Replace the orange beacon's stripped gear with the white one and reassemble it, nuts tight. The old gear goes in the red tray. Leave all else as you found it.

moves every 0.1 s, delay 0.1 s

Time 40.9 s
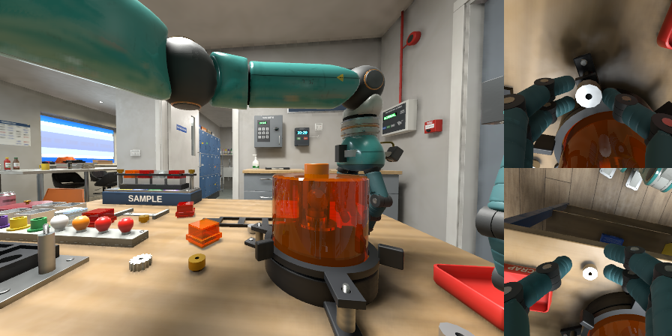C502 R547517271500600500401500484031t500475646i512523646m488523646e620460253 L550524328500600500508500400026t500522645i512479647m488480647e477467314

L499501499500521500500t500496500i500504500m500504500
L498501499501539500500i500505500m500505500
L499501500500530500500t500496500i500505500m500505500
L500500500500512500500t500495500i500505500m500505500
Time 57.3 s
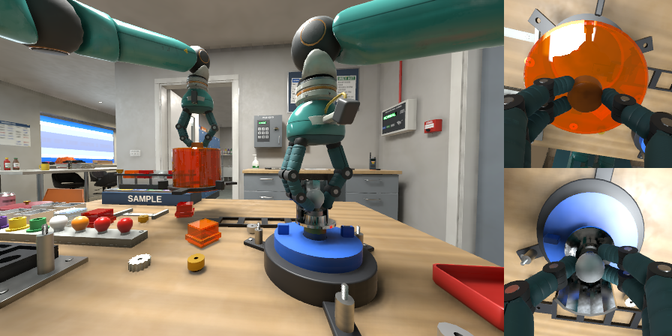C502 R525513316500600500401500483018t500482646i512517647m488518646e589461277 L460483374500600500600500508026t500521645i512479646m488477646e423445312

Rt500500499i500498500m500496501
Rt500499500i500500499m500496501
R500499500i500500499m500495500
R500497500t500502499i500498499m500499499
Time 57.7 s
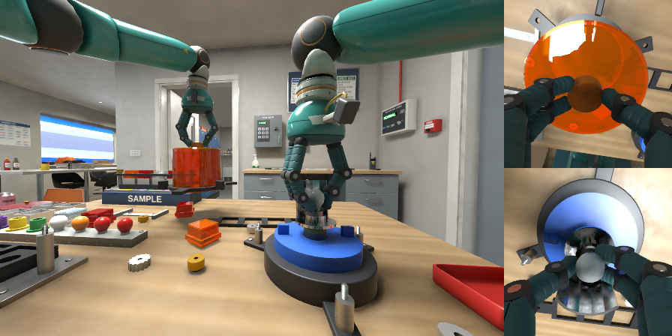C502 R525513316500600500401500483014t500483646i512515647m488514647e589461277 L460483374500600500600500508026t500521645i512479646m488477646e423445312

R500496500t500509497i500493499m500495498
R500495499t500515494i500488497m500490496
R500494499500501500500t500518492i500485494m500486494e500493499
R500492500 Le500496498
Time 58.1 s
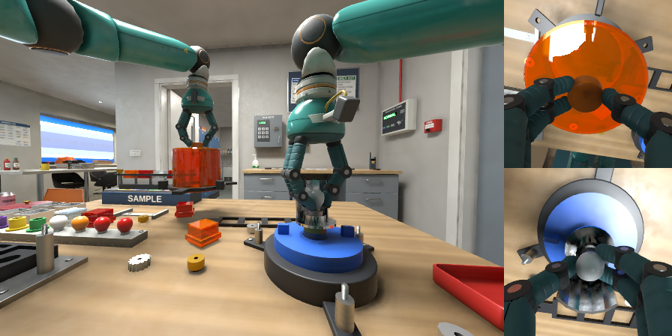C502 R525513315500600500401500483013t500484646i512515647m488513647e589461277 L460483374500600500600500508026t500521645i512479646m488477646e423445312

R500491500t500518492i500485494m500486494
R500495499t500510496i500491497m500491497 L500498499
R500496500t500507498i500493498m500493498
R500494500i500492497
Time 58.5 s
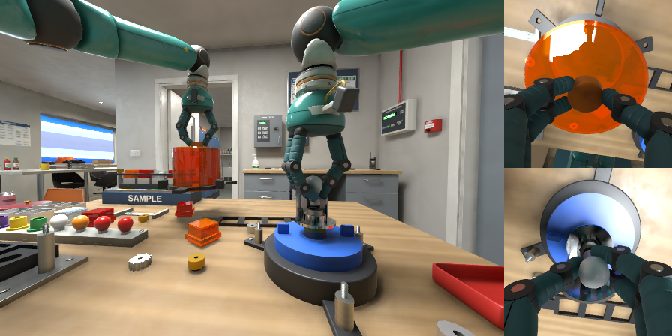C502 R525510316500600500401500484003t500490643i512511646m488509645e589458277 L460483374500600500600500508026t500521645i512479646m488477646e423444312

R500492499
R500492499t500509496i500491497m500493497
R500494500
hold
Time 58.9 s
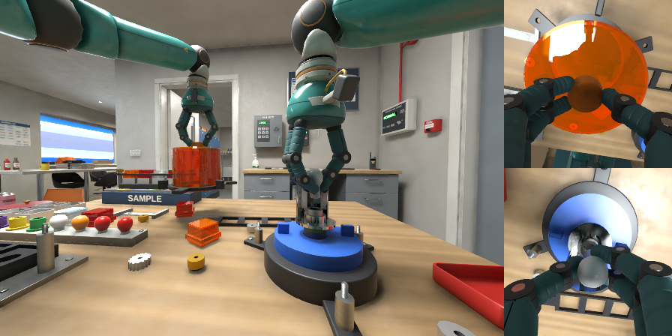C502 R525507315500600500401500484004t500489644i512511646m488509646e589457277 L460483374500600500600500508026t500521645i512479646m488477646e423444312

R500500500
hold
Lt500480492
R500499500
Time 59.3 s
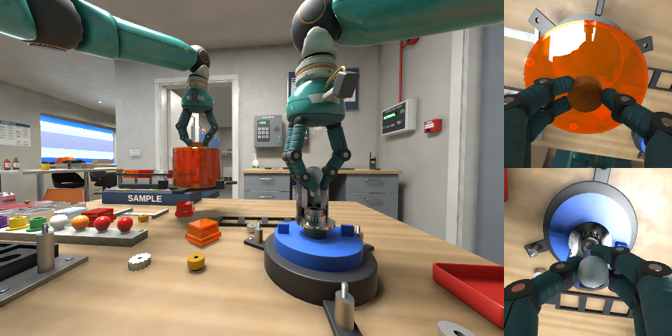C502 R525506316500600500401500484004t500489644i512510646m488509646e589456277 L460483374500600500600500508026t500521645i512479646m488477646e423444312

R500491500t500507498i500493498m500494498
R498482500500498500500t500506498i500494498m500495498
R491477501500489500500t500505498
R484478503500480500500t500505498m500496498
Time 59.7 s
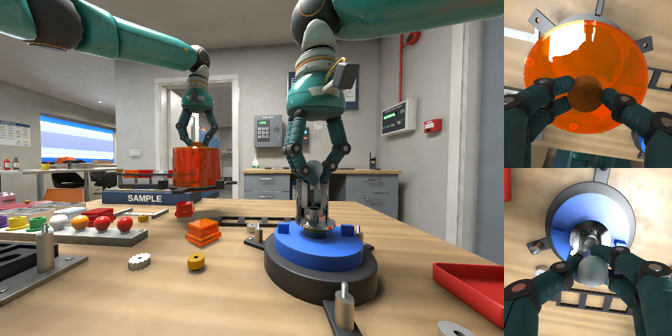C502 R525502316500600500401500483004t500489645i512511646m488509646e588455277 L460483374500600500600500508026t500521645i512479646m488477646e423444312

R479485505500474500500t500504498i500495498
R476492505500470499500
R475499506500468499500m500496499e476499507
R474506506500467500500m500497499e478501506
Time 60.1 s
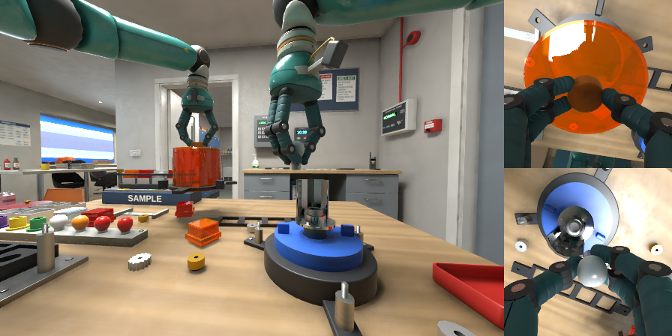C502 R516496317500600500414500449005t500488645i512511646m488509646e579452279 L460483374500600500600500508026t500521645i512479646m488477646e423444312

R475518505500467500500t500504499i500496498
R475530505500467500500
R475537506499468500500
R475541506499467500500
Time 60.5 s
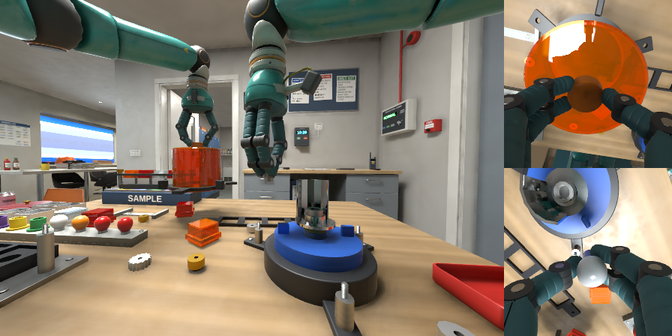C502 R505503319500600500447500415005t500488645i512511646m488509646e570456282 L460483374500600500600500508026t500521645i512479646m488477646e423444312

R476542505500468499500
R477541505501470500500
R482537504500476500500e483517502
R488530502500484500500
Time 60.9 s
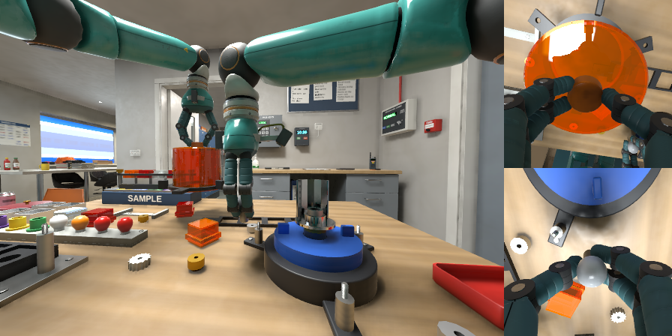C502 R496518321501600500486500401005t500488645i512511646m488509646e560467285 L460483374500600500600500508026t500521645i512479646m488477646e423444312

R494521501500491500500t500506498i500495498m500496498
R497517501500496500500t500504499i500496499m500497499
R499513501501498500500
R500512499
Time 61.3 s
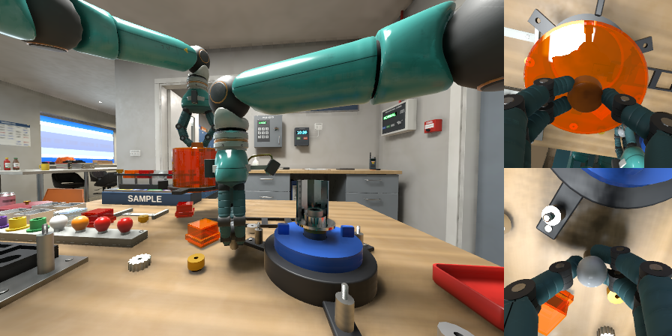C502 R491531322500600500508500400005t500488645i512511646m488509646e556472285 L460483374500600500600500508026t500521645i512479646m488477646e423444312

R500507499t500504498
R500503500
Rt500505498m500497499
Rt500506497i500495498m500496498
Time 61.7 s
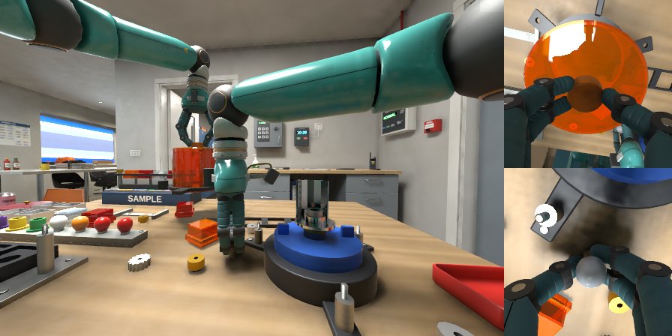C502 R491534322500600501509501400005t500488645i512510646m488509646e556474285 L460483374500600500600500508026t500521645i512479646m488477646e423444312

R500500500t500507497
hold
Ri500494498m500496499
hold
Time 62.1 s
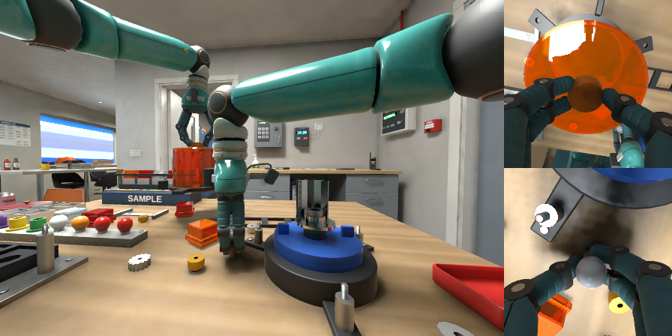C502 R491534322500600500509500400004t500488645i512510646m488509646e556474285 L460483374500600500600500508026t500521645i512479646m488477646e423444312

Rt500506498i500495498
Rt500502499i500498499m500498499
R500501500500499500500t500499500i500501500m500501500
Rt500498500i500502500m500502500
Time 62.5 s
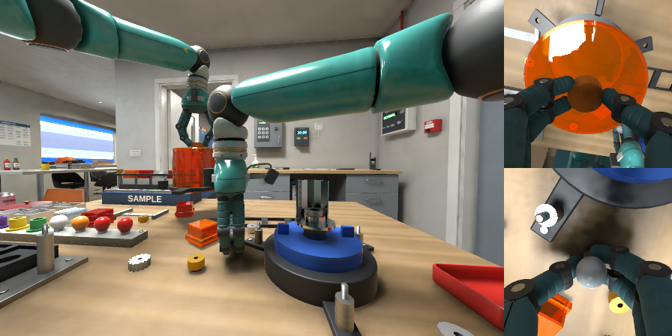C502 R491534322500600500509500400004t500488645i512510646m488509646e556474285 L460483374500600500600500508026t500521645i512479646m488477646e423444312

Rt500497500i500503500m500503500
Rt500496500i500504500m500505500
Rt500490500i500512500m500513500
Rt500482500i500519500m500520500
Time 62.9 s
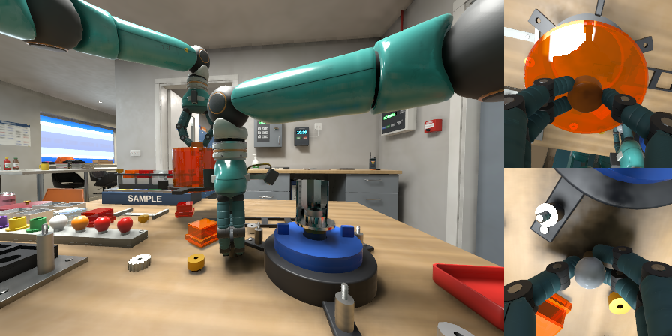C502 R491535322500600500510500400009t500485645i512512646m488511646e556474285 L460483374500600500600500508026t500521645i512479646m488477646e423444312

Rt500476501i500525501m500525501
R500492499t500477500i500524500m500525500
R500482499t500484500m500517500
R501470500500501500500
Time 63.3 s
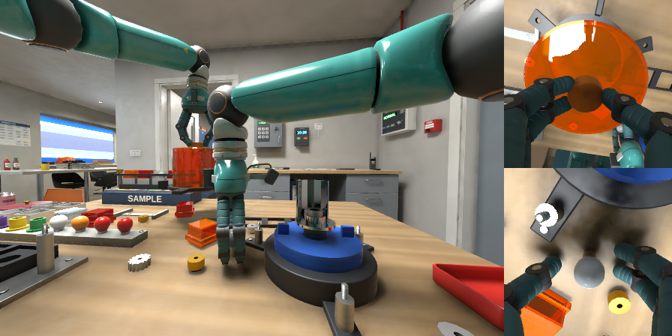C502 R491534322500600500510500400059t500461646i512537647m488537647e556473285 L460483374500600500600500508026t500521645i512479646m488477646e423444312

R503462500499502500500i500504500
R513458498499503500500
R524459497498504500500
R531459497497504501500e524476496
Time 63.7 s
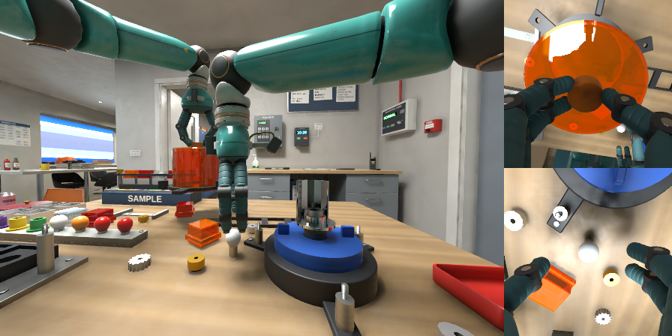C502 R493519322500600500507500400075t500453645i512546646m488545646e558466285 L460483374500600500600500508026t500521645i512479646m488477646e423444312

R533460497497505501500e526477494
R535464496497505500500
R538471495497506500500e528480491
R540483495497506500500e531483489
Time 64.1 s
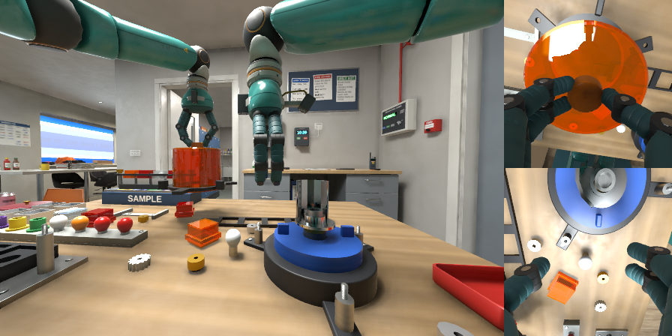C502 R507502321499600496500496400076t500453645i512546647m488546646e570457283 L460483374500600500600500508026t500521645i512479646m488477646e423444312

R541496496497506500500e531493490
R531506497497504499500
R519509498498503499500
R508506499
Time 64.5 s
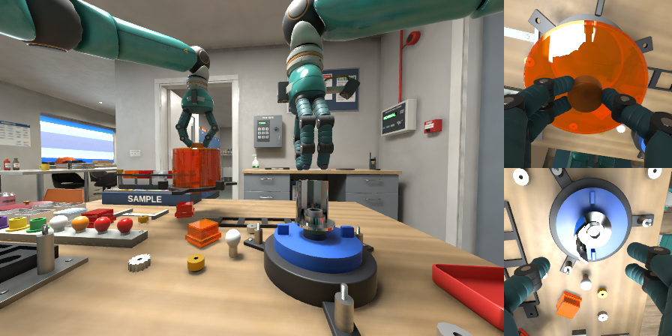C502 R523499319499600492492492401076t500453645i512546647m488546646e582453278 L460483374500600500600500508026t500521645i512479646m488477646e423444312

hold
hold
hold
R501507499t500505500i500495500m500495500
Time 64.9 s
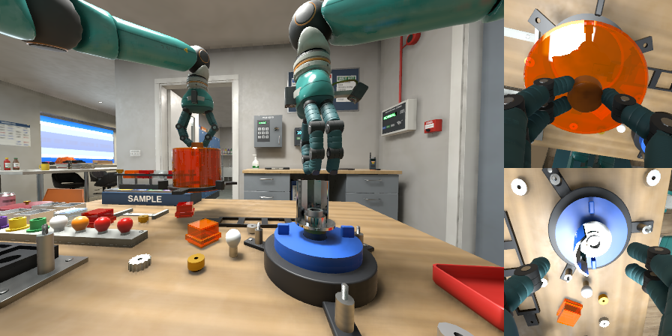C502 R525500319500600491491491401076t500453645i512546647m488546646e584454278 L460483374500600500600500508026t500521645i512479646m488477646e423444312

R503515498
R504522498t500505500i500495500m500495500
R503525499t500505500i500495500m500495500
R501526499t500505500i500495500m500495500
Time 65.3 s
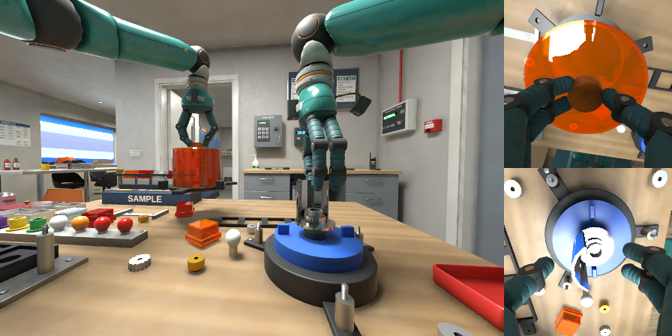C502 R526507319500600492491492401066t500458645i512541647m488541646e586457278 L460483374500600500600500508026t500521645i512479646m488477646e423444312

R500526500t500505500i500495500m500495500
R500521500t500505500i500495500m500495500
R500516500t500505500i500495500m500495500
R500509499t500505500i500495500m500495500
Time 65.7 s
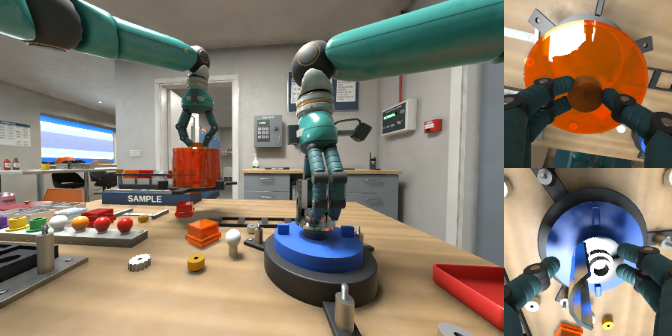C502 R527517319500600492491492401054t500464645i512536647m488535646e587463278 L460483374500600500600500508026t500521645i512479646m488477646e423444312

Rt500505500i500495500m500499500
Rt500505500i500495500m500501500
Rt500505500i500495500
Rt500505500i500495500
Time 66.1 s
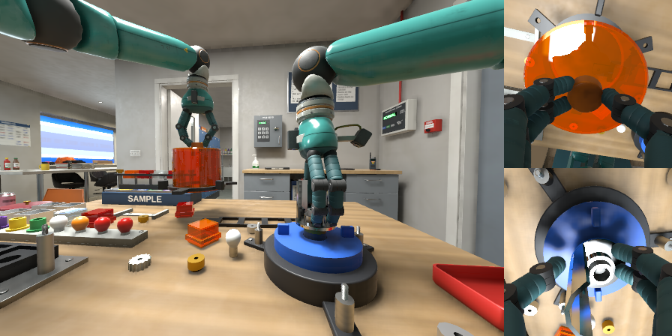C502 R527518318500600492491492401045t500470646i512530647m488534646e587465279 L460483374500600500600500508026t500521645i512479646m488477646e423444312

Rt500505500i500495500
Rt500505500i500495500
Rt500505500i500495500
Rt500499500i500495500
